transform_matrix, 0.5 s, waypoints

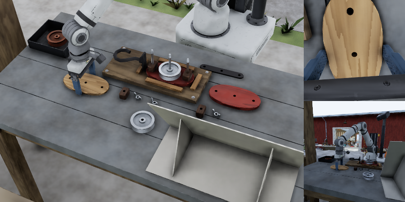R 617 -219 834, 0 0 -100, 99 16 0, 93. Base. Camera 1413 615 1932, -56 -39 -73, -53 84 -4
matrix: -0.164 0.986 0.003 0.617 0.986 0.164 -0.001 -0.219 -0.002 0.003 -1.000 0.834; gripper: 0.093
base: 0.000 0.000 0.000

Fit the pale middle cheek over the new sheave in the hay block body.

matrix: -0.164 0.986 0.003 0.603 0.986 0.164 -0.001 -0.200 -0.001 0.003 -1.000 0.946; gripper: 0.081
